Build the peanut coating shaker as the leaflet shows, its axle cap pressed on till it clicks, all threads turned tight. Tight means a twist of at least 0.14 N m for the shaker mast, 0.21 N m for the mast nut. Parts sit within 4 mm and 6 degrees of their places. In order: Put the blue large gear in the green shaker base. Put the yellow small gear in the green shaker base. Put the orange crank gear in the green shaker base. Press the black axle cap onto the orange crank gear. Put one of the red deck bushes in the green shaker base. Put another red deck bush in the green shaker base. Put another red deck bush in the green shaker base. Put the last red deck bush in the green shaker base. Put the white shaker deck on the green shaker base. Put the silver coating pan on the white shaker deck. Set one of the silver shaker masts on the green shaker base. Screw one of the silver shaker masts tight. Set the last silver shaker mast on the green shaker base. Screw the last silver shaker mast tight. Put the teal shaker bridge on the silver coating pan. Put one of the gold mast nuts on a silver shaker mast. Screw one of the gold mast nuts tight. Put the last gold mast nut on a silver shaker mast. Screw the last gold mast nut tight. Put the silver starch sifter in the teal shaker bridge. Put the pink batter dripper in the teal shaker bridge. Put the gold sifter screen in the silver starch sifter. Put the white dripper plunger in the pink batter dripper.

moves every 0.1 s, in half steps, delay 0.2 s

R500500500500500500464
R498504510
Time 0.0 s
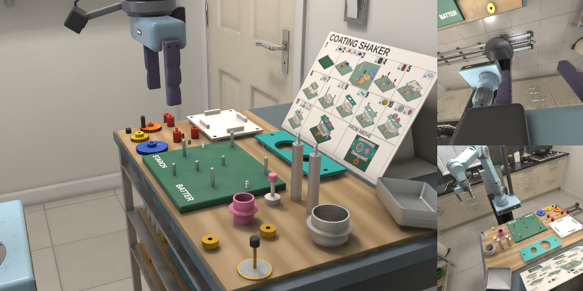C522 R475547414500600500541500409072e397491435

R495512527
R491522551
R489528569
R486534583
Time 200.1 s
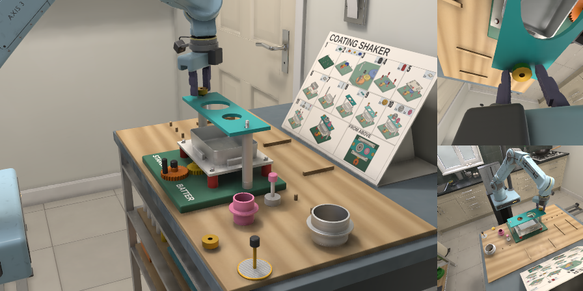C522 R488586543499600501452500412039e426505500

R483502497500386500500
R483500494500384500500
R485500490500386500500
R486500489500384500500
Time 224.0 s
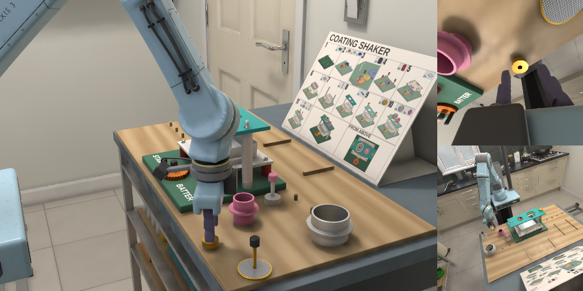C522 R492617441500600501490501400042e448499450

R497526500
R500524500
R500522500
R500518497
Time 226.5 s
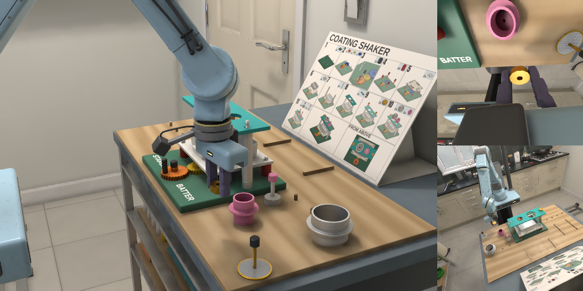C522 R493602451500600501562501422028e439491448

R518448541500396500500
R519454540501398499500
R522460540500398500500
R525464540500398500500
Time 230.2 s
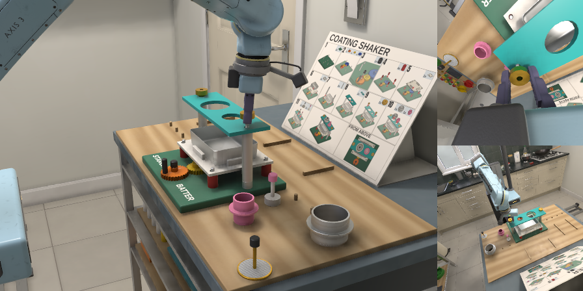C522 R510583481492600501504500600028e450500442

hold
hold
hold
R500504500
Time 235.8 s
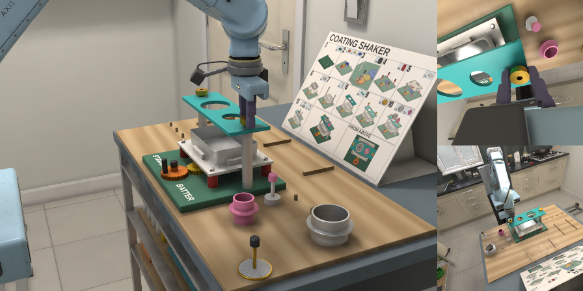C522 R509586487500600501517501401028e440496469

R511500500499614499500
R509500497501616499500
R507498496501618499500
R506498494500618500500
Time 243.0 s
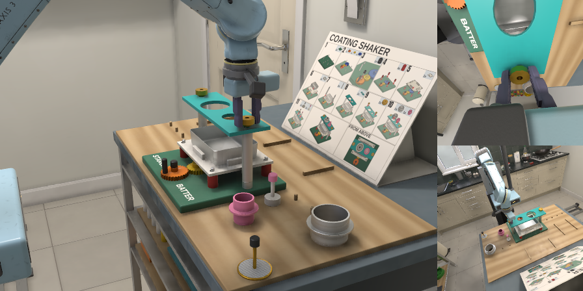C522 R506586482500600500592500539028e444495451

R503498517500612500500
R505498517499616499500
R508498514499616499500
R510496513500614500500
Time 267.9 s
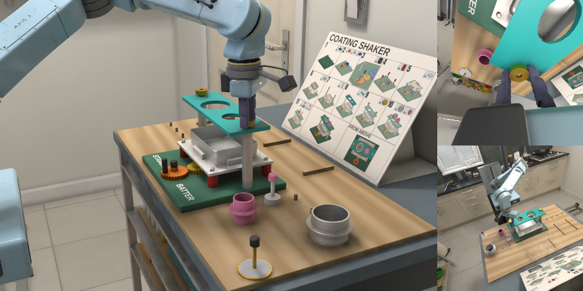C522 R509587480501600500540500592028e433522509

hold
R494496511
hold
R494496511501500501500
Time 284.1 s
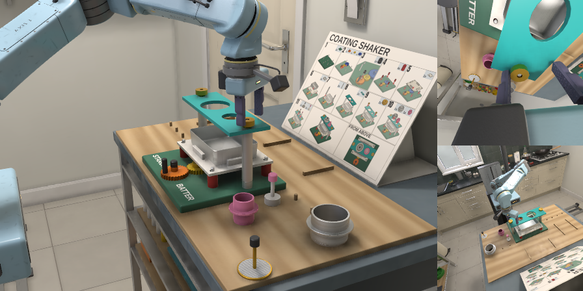C522 R508586480501600500554500584071e433526512

R500498506
R499492504
R501476501503496500500
R506462497501488501500
R521458482500466500500
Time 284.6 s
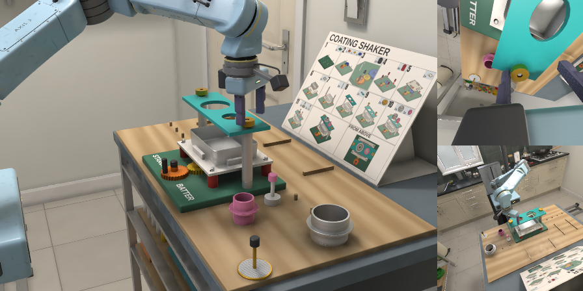C522 R507585480500600500553500585072e432525512

R536470462500444500500
R553484451500420503500
R563496447499404501500
R567506448500396500500
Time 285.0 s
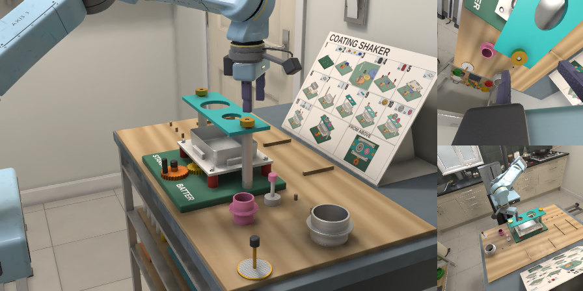C522 R512578477500600500532499595072e435518505

R566512456500396500500
R564518463499394501500
R561524468500394503500
R556530471501396501500e550530440
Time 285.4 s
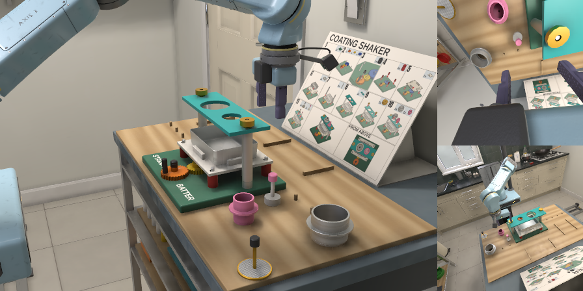C522 R526578466500600500458500591072e448515487

R553536474500394500500
R547542479500394500500
R540544481500394500500
R531550481500394500500
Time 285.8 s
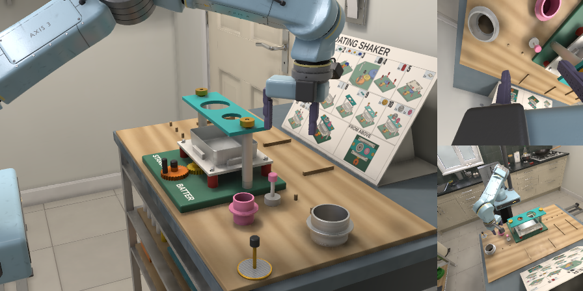C522 R538584460500600501406500533072e459521473

R524558479499394501500
R520566475499396501500
R514568475500404500500
R509564477500418500500
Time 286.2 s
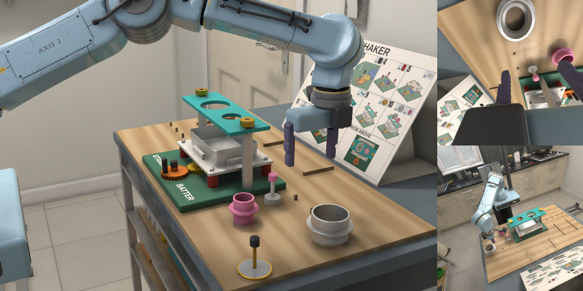C522 R545595455500600500411500455072e466528463

R506550483500440500500
R504528490500466500500
R500510494
hold
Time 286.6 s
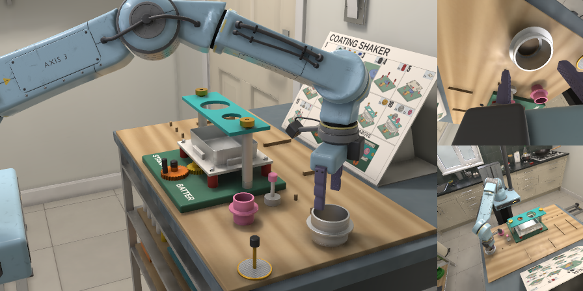C522 R548608451500600501452501412072e470534457

hold
R501508496501502501500
R500516492501504501500
R500526494
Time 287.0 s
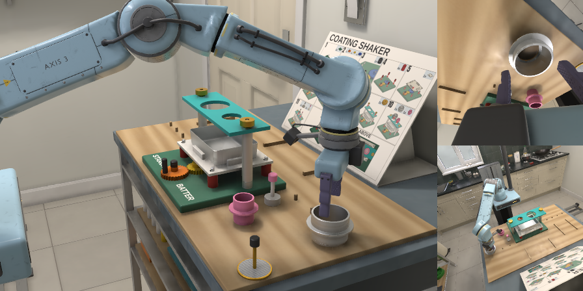C522 R548609450500600500457501410072e470534456

R500528497
R500526497
R499520496
R499510499
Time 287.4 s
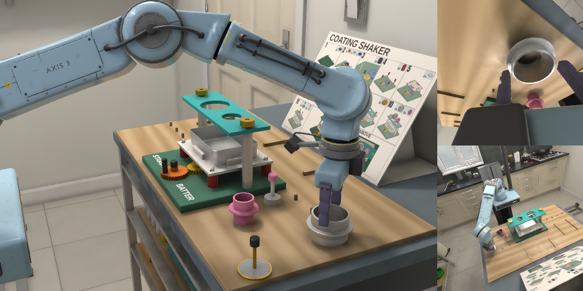C522 R548614449500600501455501411072e472537455

hold
R500500500
hold
R500500500500500500460
R500500500500500500460
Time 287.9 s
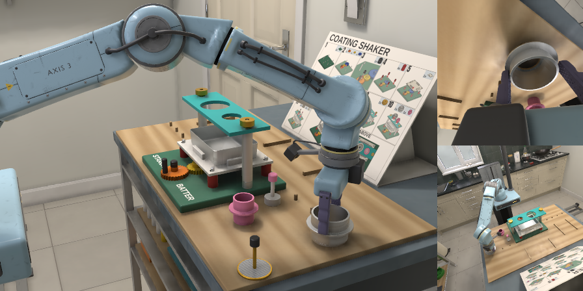C522 R548617449500600501455501411072e472538455

R500500500500500500460
R500500500500500500490
R500500500500500500490
R500500500500500500490
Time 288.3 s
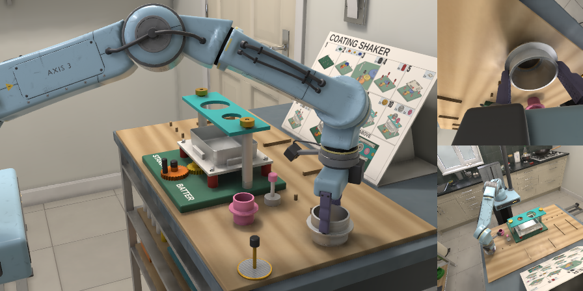C522 R548617449500600501455501411065e472538455

R500496500
R500480500
R499458501
R496434507
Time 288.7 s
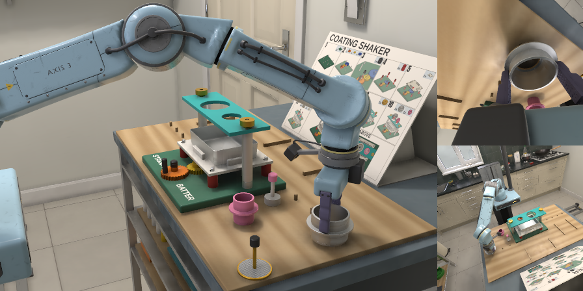C522 R548616449500600501455501411065e472538455

R491418514500496500500
R481410527500492500500
R470410541500490500500
R461416558500486500500
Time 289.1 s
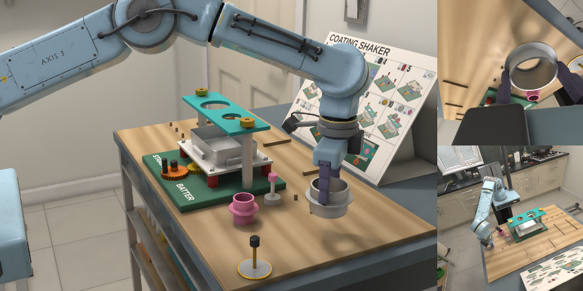C522 R547601451500600501457501410065e469531456

R457424565500484500500
R452432569500482500500
R451440570501482501500
R450444574501482501500
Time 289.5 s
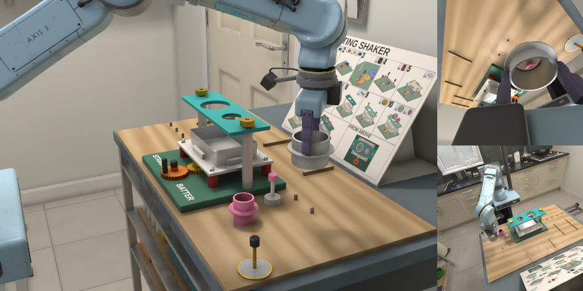C522 R538584463500600501467501406065e460516462

R448450579500482500500
R444456583500480500500
R442462584500478500500e449466539
R444468583499478501500e453472538
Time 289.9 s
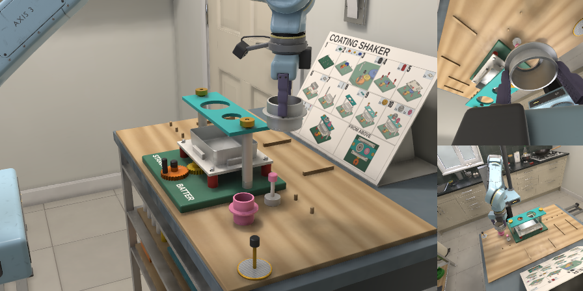C522 R527572480500600502480502402065e449505468

R441474586499478501500
R440482587500478500500
R440492587500478500500
R438502588500478500500
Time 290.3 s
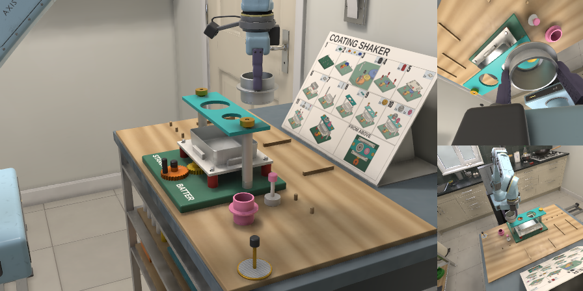C522 R514566498500600501497501400065e439498476

R440510587500478500500
R442520581500480500500
R450530574500482500500
R460532559500486500500
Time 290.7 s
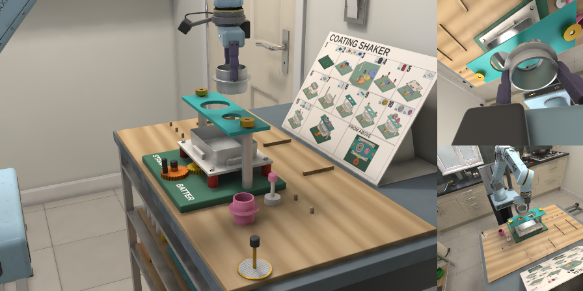C522 R501567516500600501513501401065e430495482

R473526541500490500500
R484516521
hold
hold
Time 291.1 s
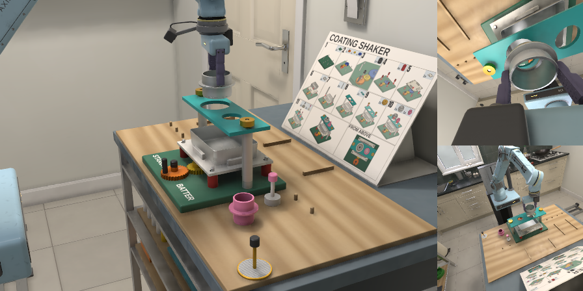C522 R493573528500600501523501403065e427496488

hold
R497508503500498500500
R496516504499496501500
R496520504
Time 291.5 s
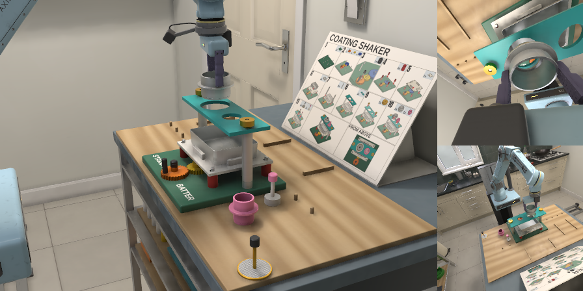C522 R492574528500600501523502403065e427496488

R499518501
R500516500
R501516499
R500520500499500499500
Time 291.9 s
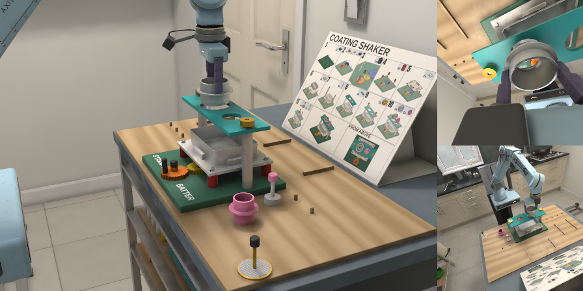C522 R492578529499600501524501403065e428497489

R500520500
R500520500
R500520500
R500518500
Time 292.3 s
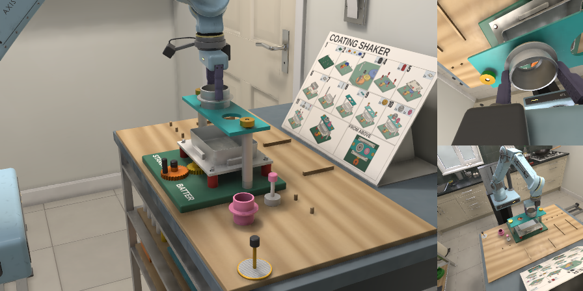C522 R492582529500600500525501403065e428499490

R500514500
hold
hold
R500502500500500500510
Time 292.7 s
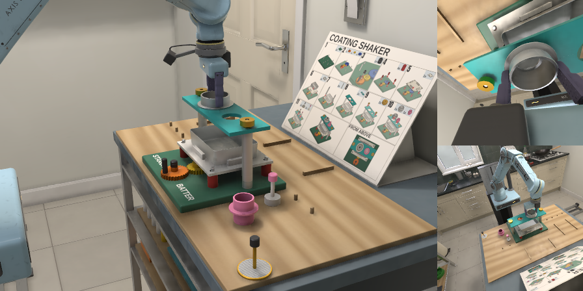C522 R492586529500600501524501403065e429500491

hold
hold
hold
R499498501
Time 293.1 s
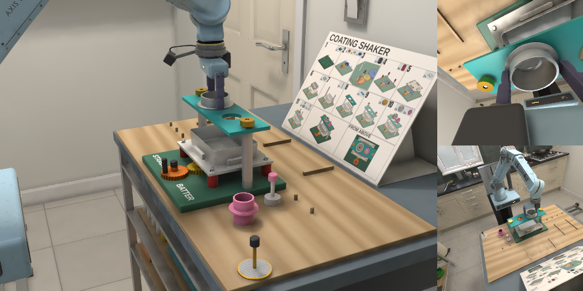C522 R492586529499600501524501403072e429500491

R500494503
R499488504
R499474501
R500460494500498500500
R505452473500492500500
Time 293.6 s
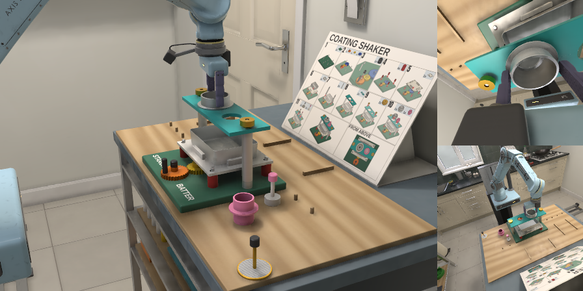C522 R492585529499600501524501403072e429500491

R509450449500484500500
R512458421500478500500
R514468405501472501500
R515478396501470501500
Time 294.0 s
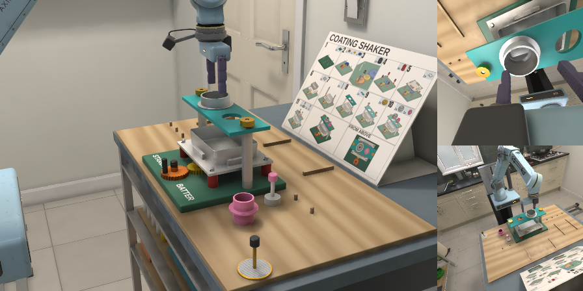C522 R493575524500600500531501405072e427495486

R515488393500470500500
R515502396500470500500
R517514394500470500500
R518526396500470500500
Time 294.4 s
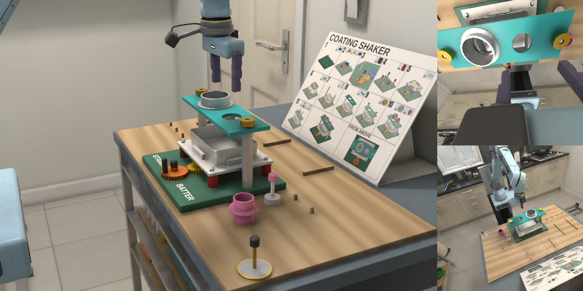C522 R496570502500600501550501414072e427488472

R517536400500472500500e517502463
R515552407499474499500
R512568415499476499500
R512582429500480500500
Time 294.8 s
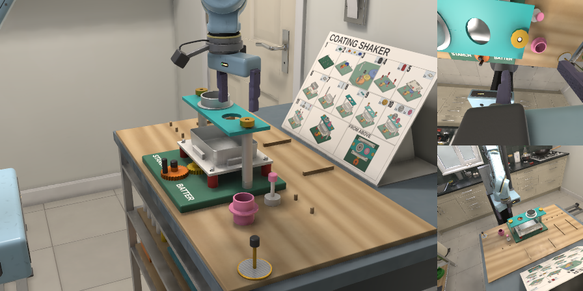C522 R499575480500600502568501427072e430487462

R511588445500484500500
R505594462500488500500
R503594475500492500500
R503578486
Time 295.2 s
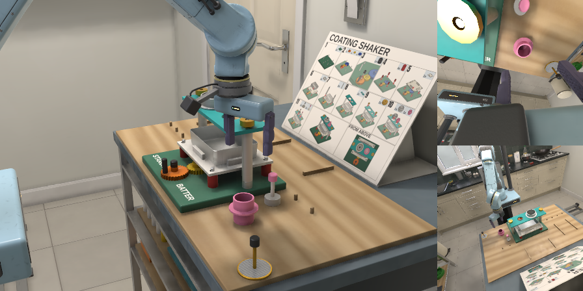C522 R502592464500600501579501439072e438492456

R500560494
R500532497499500499500
R500510500
hold
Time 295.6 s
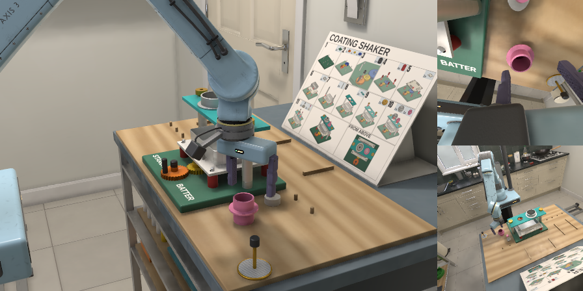C522 R503609461499600502581501441072e447499455

hold
R500504500500500500480
R499510501
R499522501
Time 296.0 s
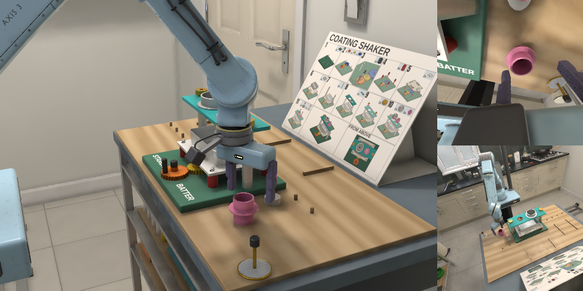C522 R503610461500600501581501442072e448500455

R499528501
R501526499
R503518497
R501510499
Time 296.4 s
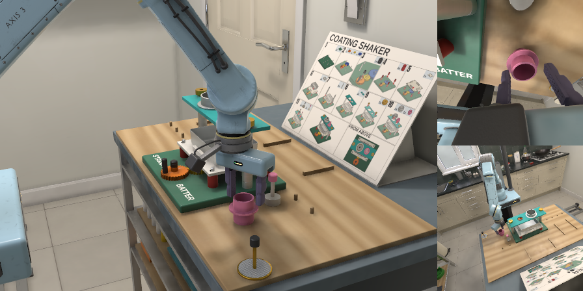C522 R502614461500600501581501442052e450502456

hold
hold
hold
R500500500500500500460
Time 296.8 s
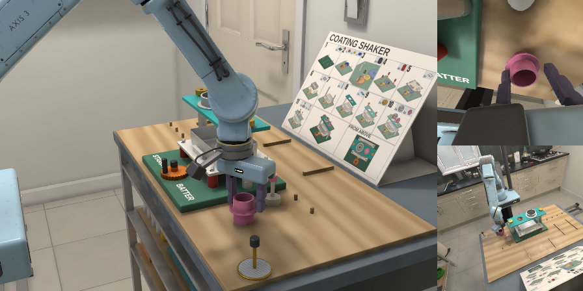C522 R503617461500600501581501441052e451503456

R500500500500500500460
R500500500500500500460
R500500500500500500460
hold
hold
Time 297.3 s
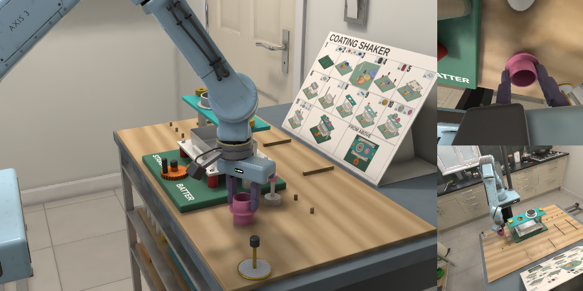C522 R503617461500600501581501441039e451503456

R500490500
R500474500
R500452503
R500434506
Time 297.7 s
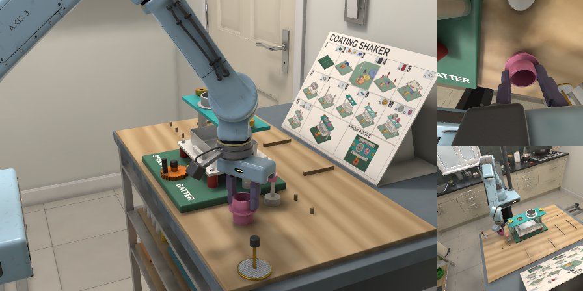C522 R503616461500600501581501441038e451503456

R500418511
R498408516
R497406520
R498404527
